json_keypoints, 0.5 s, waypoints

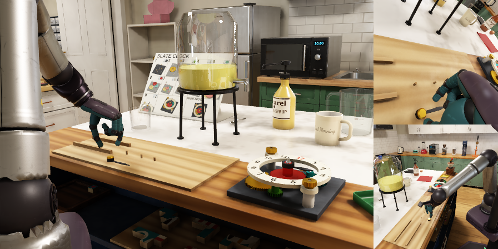R 217 461 64, 0 0 -100, 100 -2 0, 19, tips 15 23 124, 15 70 125, 6 43 74, -10 40 66, -21 39 60. Base. Camera 187 -543 359, 24 94 -25, 97 -26 -3
{"arm": {"points": [217.5, 461.2, 184.3, 197.9, 461.5, 64.4, 236.4, 460.7, 64.3], "thumb": [14.9, 23.3, 124.2], "index": [15.1, 70.5, 125.5], "middle": [6.2, 43.2, 74.3], "ring": [-10.3, 39.9, 65.9], "little": [-21.1, 39.0, 59.8]}, "base": [0.0, 0.0, 0.000]}

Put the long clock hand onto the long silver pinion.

{"arm": {"points": [218.0, 462.0, 144.4, 198.5, 462.3, 24.5, 237.0, 461.5, 24.4], "thumb": [14.8, 23.4, 124.2], "index": [14.1, 70.3, 125.4], "middle": [6.1, 43.2, 74.4], "ring": [-10.4, 40.0, 65.9], "little": [-21.3, 39.0, 60.1]}, "base": [0.0, 0.1, 0.000]}
